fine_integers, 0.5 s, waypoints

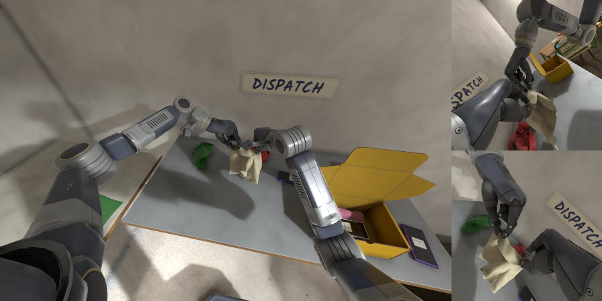R 604 -22 260, 25 9 -96, 91 32 27, 0, tips 16 38 125, 17 53 126, 6 45 63, -10 43 56, -22 42 51. L 594 68 263, 4 -38 -92, -9 92 -39, 0, tips 14 -47 123, 16 -62 125, 7 -45 63, -10 -43 56, -22 -42 51. Base. Head 10 42. Camera 117 15 682, 73 13 -67, 17 -98 0
60405,-2153,25976,17118,24248,3347,0,1606,3776,12467,1678,5255,12587,649,4470,6273,-996,4293,5592,-2180,4168,5110,59396,6776,26348,-1436,30565,-6132,0,1448,-4697,12293,1561,-6203,12487,687,-4519,6252,-995,-4307,5601,-2187,-4211,5092,0,0,0,1747,7347

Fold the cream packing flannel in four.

59311,-4189,21471,17259,24467,2762,44,1619,4858,12134,1875,3991,12104,649,4471,6263,-1007,4320,5571,-2143,4167,5111,58277,4719,21848,-1435,30658,-5826,44,1576,-5276,12078,1656,-5505,12292,686,-4525,6250,-1010,-4263,5566,-2149,-4211,5085,-11,-20,0,1753,7346
